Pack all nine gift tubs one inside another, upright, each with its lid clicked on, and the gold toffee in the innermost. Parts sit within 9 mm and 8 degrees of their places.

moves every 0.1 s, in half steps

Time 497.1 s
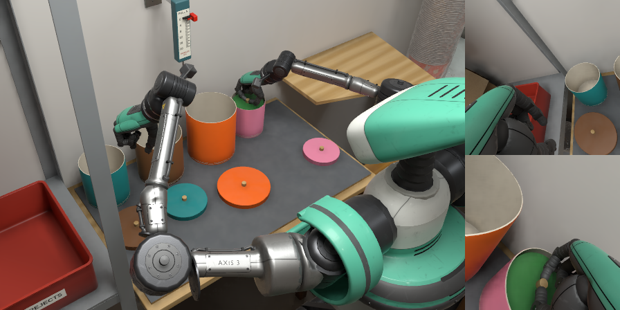C543 R518750579496600504424494564003t518534606i519558608m506545563r490543556l478542551e614703522 L454690457500600500594500465012t515472624i515435626m507456575r490460566l478461559e476678370

R502508499t500502499i500497499
Rt500499500i500501500
Rt500498500
Rt500497500i500502500
Rt500497500i500503500
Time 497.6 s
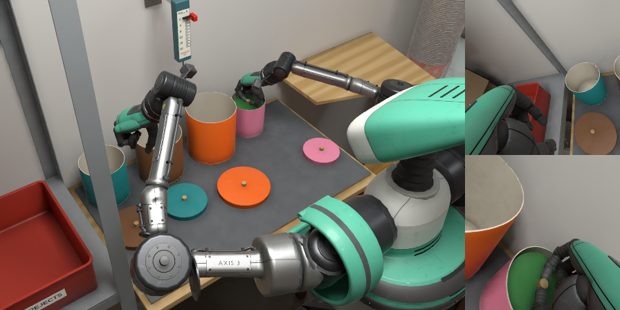C543 R518750579496600504424494564005t517532606i519559608m506545563r490543556l478542551e615703522 L454690456500600500594500465012t515472624i515435626m507456575r490460566l478461559e476678370

Rt500496500i500504500
Ri500504500
Rt500497500
R500492500i500501500
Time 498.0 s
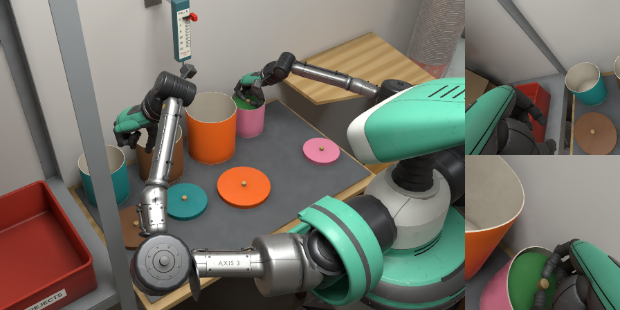C543 R518750579496600504424494564011t517529606i519563608m506545563r490543556l478542551e614703522 L454690456500600500594500465012t515472624i515435626m507456575r490460566l478461559e476678370

R500484500
R500474500i499499500m500498512r500497510l501497509
R500472500t500504499i500496498m500498510r500497509l501497508
R500478500t500501501i499500500m500499510r500498509l501498507
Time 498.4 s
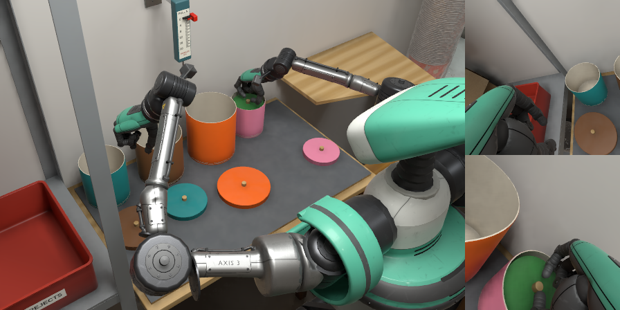C543 R518746579496600504424494564010t518528606i518562608m506543571r490540563l479539557e615702523 L454690456500600500594500465012t515472624i515435626m507456575r490460566l478461559e476678370

Rt500502500i500499499m500500503r500500503
Rt500501501i499502501l500500501
hold
hold
Ri500501500
